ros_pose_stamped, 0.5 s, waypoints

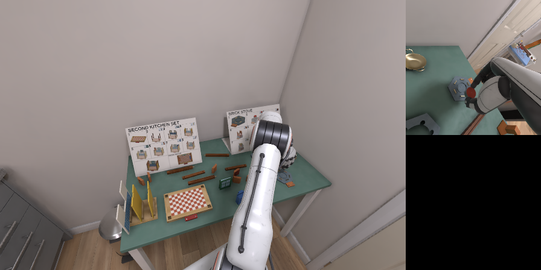R 385 -576 91, -1 1 -100, -93 -38 1, 17, tips 21 40 176, 22 93 178, 10 64 89, -14 61 79, -31 59 72. Base. Camera 19 114 797, 71 -36 -61, -45 -89 0
pose: {position: {x: 0.3846, y: -0.5764, z: 0.0913}, orientation: {x: 0.830, y: -0.557, z: -0.005, w: 0.000}}
gripper: {position: 0.0171}
thumb: {thumb_x: 0.0214, thumb_y: 0.0401, thumb_z: 0.1762}
index: {index_x: 0.0220, index_y: 0.0930, index_z: 0.1779}
middle: {middle_x: 0.0095, middle_y: 0.0640, middle_z: 0.0893}
ring: {ring_x: -0.0140, ring_y: 0.0606, ring_z: 0.0793}
little: {little_x: -0.0315, little_y: 0.0594, little_z: 0.0720}
base: {forward: 0.0000, left: 0.0000, turn_left: 0.000}

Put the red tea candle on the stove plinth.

pose: {position: {x: 0.3535, y: -0.6060, z: 0.0522}, orientation: {x: 0.820, y: -0.572, z: -0.009, w: 0.013}}
gripper: {position: 0.0021}
thumb: {thumb_x: 0.0223, thumb_y: 0.0486, thumb_z: 0.1744}
index: {index_x: 0.0232, index_y: 0.0845, index_z: 0.1760}
middle: {middle_x: 0.0095, middle_y: 0.0641, middle_z: 0.0893}
ring: {ring_x: -0.0143, ring_y: 0.0609, ring_z: 0.0788}
little: {little_x: -0.0306, little_y: 0.0596, little_z: 0.0717}
